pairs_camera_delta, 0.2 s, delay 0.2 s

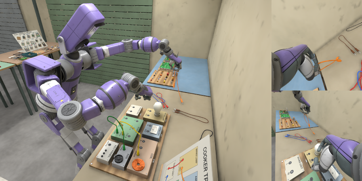R 41 49 920, -13 62 77, 94 -17 30, 13, tips 17 27 106, 17 67 108, 7 44 74, -10 40 66. L 307 -152 1201, 3 82 56, -94 -16 29, 0, tips 17 -40 106, 19 -53 108, 6 -45 64, -10 -43 56. Base. Camera 694, 1 -86 -50

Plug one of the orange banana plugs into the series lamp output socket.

R: position x=+0 y=+0 z=+0 grip=+1 thumb thumb_x=+0 thumb_y=+0 thumb_z=+0 index index_x=+0 index_y=+0 index_z=+0 middle middle_x=+0 middle_y=-1 middle_z=+0 ring ring_x=+0 ring_y=-1 ring_z=+1 | L: position x=-17 y=-64 z=-55 rotation rx=-1.8 ry=+14.5 rz=+8.4 thumb thumb_x=+1 thumb_y=-5 thumb_z=-3 index index_x=+1 index_y=+5 index_z=-3 middle middle_x=+0 middle_y=+1 middle_z=+0 ring ring_x=+0 ring_y=+0 ring_z=+0 | base forward=+0 left=+0 turn_left=+0.0
